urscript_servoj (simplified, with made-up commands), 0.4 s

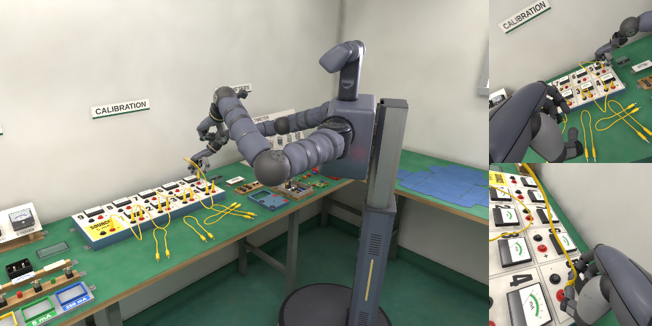R joints 65 21 -71 60 65 -43 27, 709 -59 88, -3 31 -95, 96 26 5, 1, tips 18 34 107, 19 56 109, 6 45 63, -10 43 56, -22 42 51. L joints 91 71 -64 117 96 -76 29, 471 242 370, -8 -20 -98, -92 38 0, 14, tips 17 -27 107, 17 -67 107, 6 -43 74, -10 -40 66, -21 -39 60. Torso joints 719. Base. Camera -9 1333 776, 30 -88 -37, -95 -32 0
right: servoj([1.1378, 0.3704, -1.2477, 1.0526, 1.1392, -0.7463, 0.4677])
right: rq_move(252)
right: set_thumb([0.018, 0.034, 0.107])
right: set_index([0.019, 0.056, 0.109])
right: set_middle([0.006, 0.045, 0.063])
right: set_ring([-0.010, 0.043, 0.056])
right: set_little([-0.022, 0.042, 0.051])
left: servoj([1.5802, 1.2402, -1.1123, 2.0343, 1.6838, -1.3201, 0.5141])
left: rq_move(219)
left: set_thumb([0.017, -0.027, 0.107])
left: set_index([0.017, -0.067, 0.107])
left: set_middle([0.006, -0.043, 0.074])
left: set_ring([-0.010, -0.040, 0.066])
left: set_little([-0.021, -0.039, 0.060])
set_torso([0.719])
set_base([0.000, 0.000, 0.0000])

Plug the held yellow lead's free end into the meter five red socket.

right: servoj([1.1334, 0.3681, -1.2499, 1.0459, 1.1396, -0.7387, 0.4646])
right: rq_move(255)
right: set_thumb([0.020, 0.054, 0.094])
right: set_index([0.024, 0.034, 0.091])
right: set_little([-0.021, 0.042, 0.051])
left: servoj([1.6081, 1.2438, -1.1450, 2.0330, 1.6899, -1.3099, 0.5123])
left: rq_move(220)
left: set_middle([0.007, -0.043, 0.074])
set_base([0.000, 0.000, -0.0001])
